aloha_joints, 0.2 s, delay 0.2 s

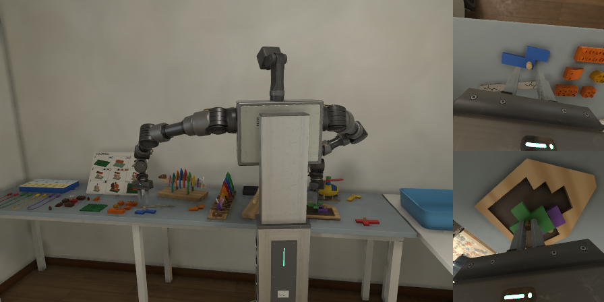R joints 71 40 -118 126 -64 -35 113, 311 -263 812, 0 0 -100, 86 -52 0, 12. L joints 59 71 -94 55 -57 10 59, 374 714 811, 0 0 -100, 32 95 0, 33. Torso joints 813. Base. Camera -1293 215 1450, 98 1 -21, 0 -100 -2
[1.023, 1.238, -1.633, 0.959, -0.988, 0.177, 1.024, 0.30, 1.243, 0.692, -2.064, 2.202, -1.115, -0.611, 1.972, 0.11, 0.813, 0.000, 0.000, 0.000]

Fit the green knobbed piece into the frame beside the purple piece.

[1.022, 1.238, -1.633, 0.958, -0.988, 0.178, 1.024, 0.30, 1.228, 0.685, -2.062, 2.176, -1.101, -0.614, 1.943, 0.00, 0.813, 0.000, 0.000, 0.000]
